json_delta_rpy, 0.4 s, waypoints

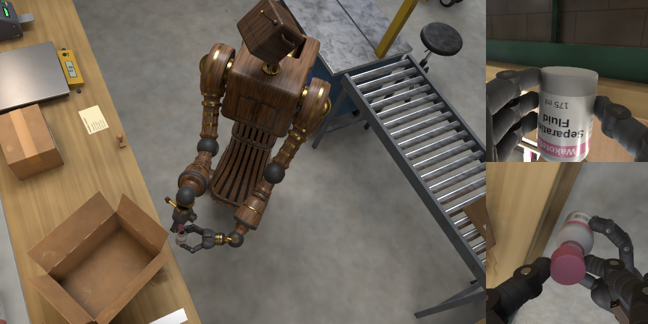R 682 -127 956, 20 -2 -98, -94 27 -20, 24, tips 0 -21 144, 23 79 145, 0 21 146, -23 79 145. L 689 -103 834, 30 -93 -20, 95 31 1, 44, tips 0 30 144, 23 -29 146, 0 -31 147, -23 -31 147. Camera 1238 115 2655, -49 -5 -87, -33 93 13

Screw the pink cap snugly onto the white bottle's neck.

{"right": {"position": {"x": 2.6, "y": 16.7, "z": -2.0}, "rotation": {"roll": -0.1, "pitch": 0.1, "yaw": 1.1}, "grip": 0.07, "thumb": {"thumb_x": 0.0, "thumb_y": 24.1, "thumb_z": -11.0}, "index": {"index_x": 0.0, "index_y": -0.4, "index_z": 0.2}, "middle": {"middle_x": 0.0, "middle_y": -36.1, "middle_z": -19.0}, "ring": {"ring_x": 0.0, "ring_y": -0.4, "ring_z": 0.2}}, "left": {"position": {"x": -0.1, "y": -0.3, "z": 0.4}, "grip": 0.23, "thumb": {"thumb_x": 0.0, "thumb_y": -29.6, "thumb_z": -10.8}, "index": {"index_x": 0.0, "index_y": 15.0, "index_z": -4.0}, "middle": {"middle_x": 0.0, "middle_y": 18.5, "middle_z": -4.3}, "ring": {"ring_x": 0.0, "ring_y": 18.9, "ring_z": -5.0}}}
